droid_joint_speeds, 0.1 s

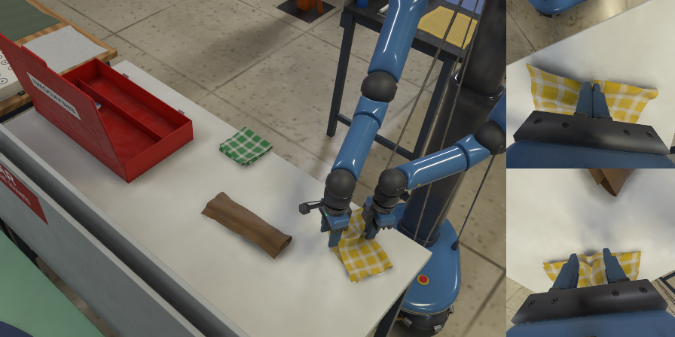R joints -18 36 43 0 -79 -132, 603 -43 62, 0 0 -100, -50 -87 0, 46. L joints -25 12 74 1 -80 -6, 485 25 22, 9 -5 -99, 51 86 0, 5. Torso joints 828. Base. Camera 1457 400 1305, -52 -46 -72, -68 73 3

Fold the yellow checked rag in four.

[0.00, -0.01, 0.02, 0.00, -0.01, -0.01, 0.51, 0.02, -0.29, 0.42, 0.05, 0.27, -0.04, 0.96, 0.000, 0.000, 0.000, 0.00]
